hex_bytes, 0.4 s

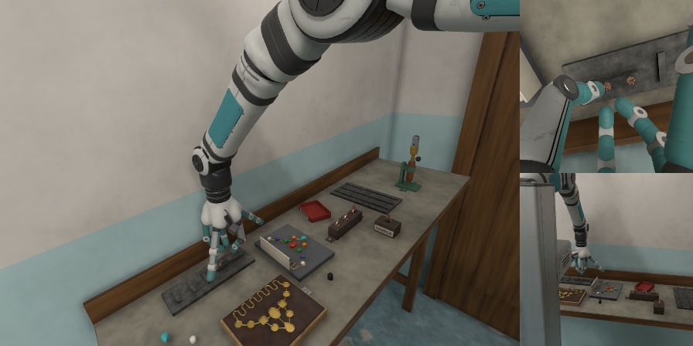R -125 434 529, 0 100 0, -87 0 49, 19, tips 0 -17 146, 111 -36 131, 11 14 146, -10 14 146, -113 -37 129. Base. Camera 501, -4 40 92, 100 9 0

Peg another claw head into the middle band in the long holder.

8088038D4800800800E13800800800800800800800800800800800800800800800800800800
